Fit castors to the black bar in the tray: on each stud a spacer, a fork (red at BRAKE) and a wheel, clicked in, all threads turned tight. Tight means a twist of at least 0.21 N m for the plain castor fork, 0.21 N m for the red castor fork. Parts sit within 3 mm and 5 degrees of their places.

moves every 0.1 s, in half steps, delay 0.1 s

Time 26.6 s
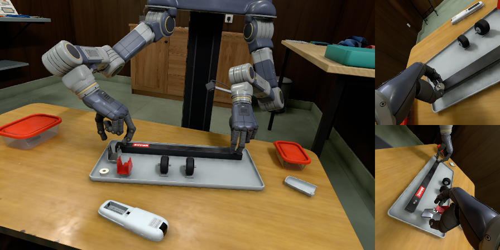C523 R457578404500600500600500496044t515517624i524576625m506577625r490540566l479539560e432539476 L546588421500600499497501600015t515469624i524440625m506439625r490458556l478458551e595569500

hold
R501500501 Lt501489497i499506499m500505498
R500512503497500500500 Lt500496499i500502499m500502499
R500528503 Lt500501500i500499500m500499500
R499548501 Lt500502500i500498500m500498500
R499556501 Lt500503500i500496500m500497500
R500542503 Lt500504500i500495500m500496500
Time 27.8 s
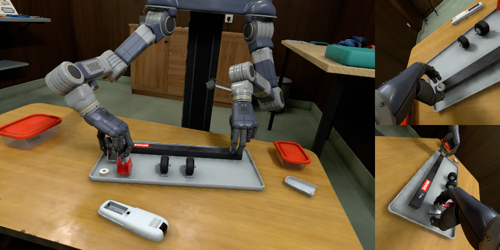C523 R456590404500600499600500496028t515525624i524568625m506569625r490540566l479539560e434543477 L546586421500600499497501600032t514477625i524430625m506430625r490459560l478460554e595569499

Rt502525491i498490496m500491495r500500497l500500497 L537406508500510500500r500500502l500500502e526470464
Rt505539482i498484493m499485491l501500497 L564400515500518500500r500500502
Ri498481494m499483492 L588406522501526499500r500500502
Rt504537483i498478493m499480492r500500497l501501498 L602418524503530500500l500500502
Ri497478493l501501498 L609444526501530501500r500501501
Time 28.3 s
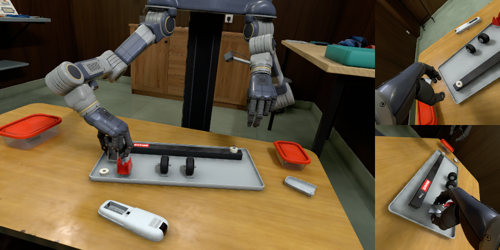C523 R456590404500600499600500496025t516529623i524568625m506568624r490540563l479539557e434543477 L561560425500600499513501599032t514477625i523430625m506430625r490459565l478460558e606561493

R501498501r500500497l500500498 L608470527501530501500r500501501
Rr500500497l500500498 L601490526501530499500e546498539
L588498522501526499500l501501500
Rr500501497l500501498 L560500514500518500500
L531498508500510500500
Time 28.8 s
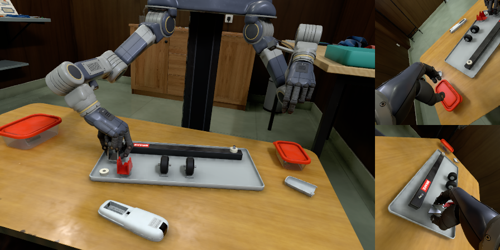C523 R456590404500600499600500496025t515528624i523568625m505568625r491540559l479540553e434544477 L588554431500600500538500593032t514477625i523430625m506430625r490460566l479461560e616561502

L513500504
Rr499501499l500501499
hold
hold
Rr500501499l500500499
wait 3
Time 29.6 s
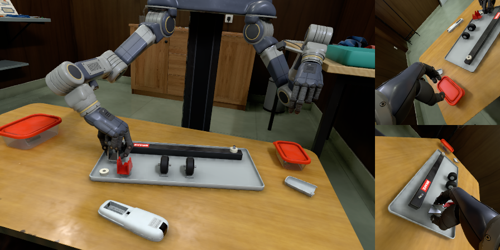C523 R456590404500600499600500496025t515528624i523568625m505568625r490542556l478541551e434543477 L590554432500600500540500592032t514477625i523430625m506430625r490460566l479461560e617561503

R500490503
R501476501
R509450503500506500500e489490503
R523428505500516500500e485494510
R551428511500534500500e489518523
R579442516500552500500
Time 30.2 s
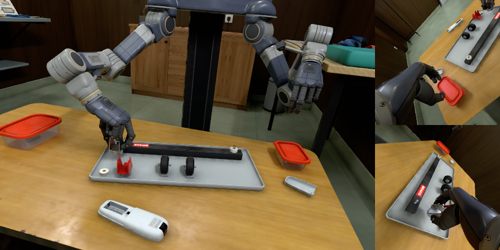C523 R460578405500600499599500487025t515528624i523568625m505568625r490542556l478541551e431544480 L590554432500600500540500592032t514477625i523430625m506430625r490460566l479461560e617561503

R596466519500564500500
R606486520500570500500
R611496521500572500500
R611496521500572500500
R609496520499572499500t503537483r500501500
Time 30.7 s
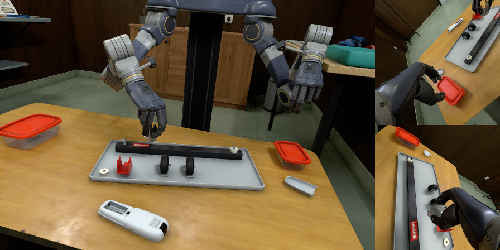C523 R487572410498600500573501431025t515528624i523568625m505568625r490542556l478541551e439558487 L590554432500600500540500592032t514477625i523430625m506430625r490460566l479461560e617561502

R608498521499572499500
R608498521500572497500
R606498520499572499500e576492454
R605498519500572500500e589478444
R605498519500574500500e605470444
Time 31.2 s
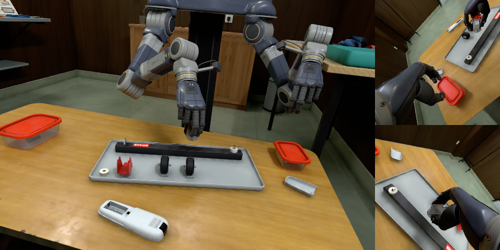C523 R517572416499600500514500401025t515528624i523568625m505568625r490543556l478541551e459558478 L590554432500600500540500592032t514477625i523430625m506430625r490460566l479461560e617561503

R606498517499572499500e623464452
R603498520497568500500e628460463 L499498501
R585498519497556500500
R562498513499542499500
R534506508501524499500
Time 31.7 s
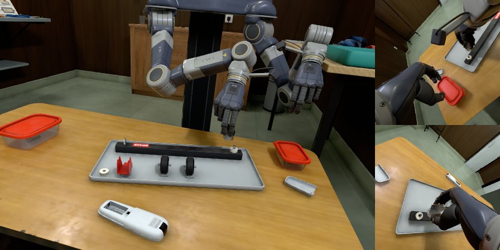C523 R543572421499600500455499411025t515528624i523568625m505568625r490543556l478541551e489549470 L590554432500600500540500592032t514477625i523430625m506430625r490460566l479461560e617561502

R511512503
R500508500499500499500
R499502501
hold
R499498501500500500500
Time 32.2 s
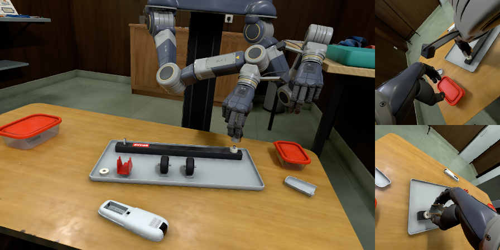C523 R546574421499600500449499414025t515528624i523568625m505568625r490543556l478541551e491549471 L590554432500600500540500592032t514477625i523430625m506430625r490460566l479461560e617561502

R499500501
R499514501
R497526503
R497522503497500500500
R499512501
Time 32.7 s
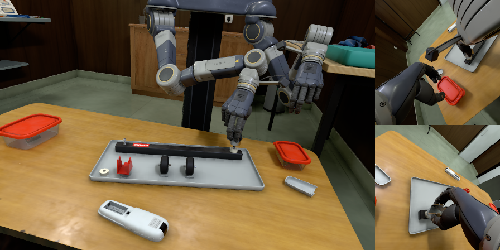C523 R546578421499600499449499414025t515528624i523568625m505568625r490543556l478541551e490551472 L590554432500600500540500592032t514477625i523430625m506430625r490460566l479461560e617561502

R499508501
R499508501
R499508501
R499506501
hold
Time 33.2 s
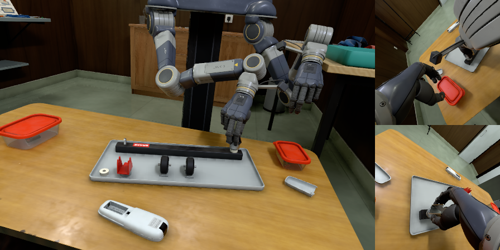C523 R546580421499600499449498414025t514528624i523568625m505568625r490543556l478541551e490552473 L590554432500600500540500592032t514477625i523430625m506430625r490460566l479461560e617561502

R499502501
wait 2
Rt501520494i499489497m500489496
Rt500499500i500499500m500499500
Rt500499500i500501500m500501500
Rt500498500i500503500m500503500
Rt500498500i500504500m500504500
Rt500493500i500506500m500506500r500499502l500499501
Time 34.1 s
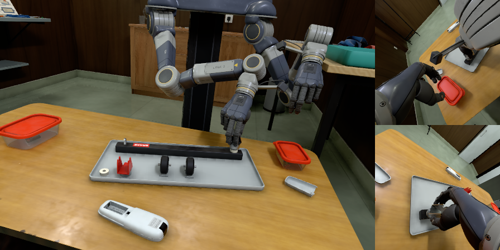C523 R546581421499600499449499414031t514525624i523571625m505571625r490543556l478541551e490552473 L590554432500600500540500592032t514477625i523430625m506430625r490460566l479461560e617561502

Rr500500504l501497503
Rt501495500i500501500m501501500r500499505l501498505
Rt501499500r500497505
Rr500497504
R499494501r500498503l500501503
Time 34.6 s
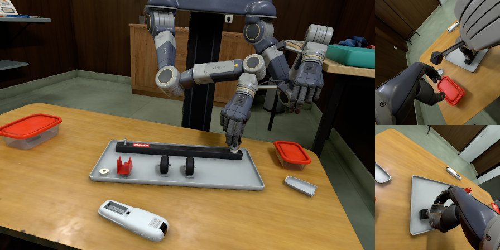C523 R546581421499600499449499414039t515519624i523574625m506574625r490540562l479539556e490552473 L590554432500600500540500592032t514477625i523430625m506430625r490460566l479461560e617561502

R499486501r500500502l500500504
R499470501t500503500i500498500m500498500r500501503
R497452500t501517497i500492499m500492498r500501500l501500500
R483450497t500506499i500497499m500497499r500500501l501500500
R463462492500498500500t502519495i499490498m499490497r500500498l500500498
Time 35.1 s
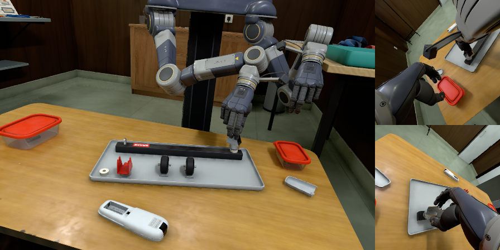C523 R545572421499600499449498414026t516528623i523568625m507569624r490540565l479539559e490549471 L590554432500600500540500592032t514477625i523430625m506430625r490460566l479461560e617561502

R439478482500496500500t499493502i500503501m500503502r500500501l500500501e453502491
R419492477501494499500t499492502m500503502e433510496
R406498476501494499500i501506501
R402498474500494500500m500502500
R404498473500494500500
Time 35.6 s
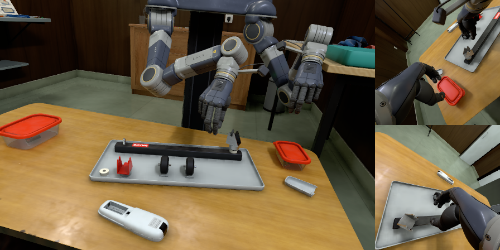C523 R523569415500600499454499411034t515522624i524571625m506571626r490540566l479539559e473553471 L590554432500600500540500592032t514477625i523430625m506430625r490460566l479461560e617561503

R404500473501494501500
R402500474500494500500e435510518
R401500473500494500500
R402498471500492500500
R404498473500494500500
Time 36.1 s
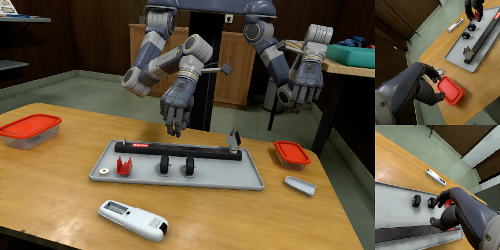C523 R496569406500600500459500409034t515522624i524571625m506571625r490540566l479539560e456556477 L590554432500600500540500592032t514477625i523430625m506430625r490460566l479461560e617561503

R405498474500494500500
R404500473499494501500e454500522
R402502474500494500500e455496520
R402504474500494500500e461496520
R408516474500494500500e468500522
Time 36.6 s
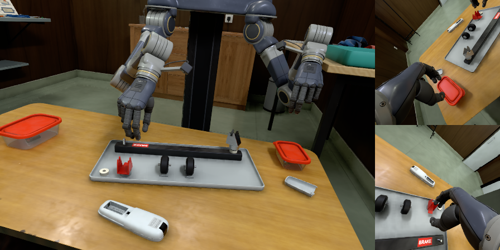C523 R470570399500600500465500406034t515522624i524571625m506571625r490540566l479539560e444556483 L590554432500600500540500592032t514477625i523430625m506430625r490460566l479461560e617561503

R416534477500494500500e475506523
R438538484e485508521
R465528490
R484514496
R494504500499498501500
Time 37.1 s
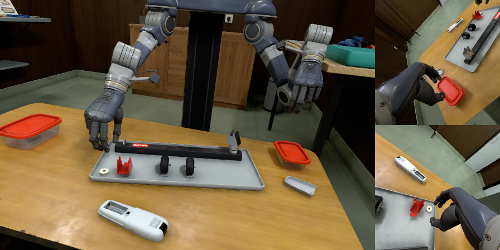C523 R456578394500600501468501405034t515522624i524571625m506571625r490540566l479539560e440557487 L590554432500600500540500592032t514477625i523430625m506430625r490460566l479461560e617561503

hold
hold
R501514501499502499500
R501530501
R500548503
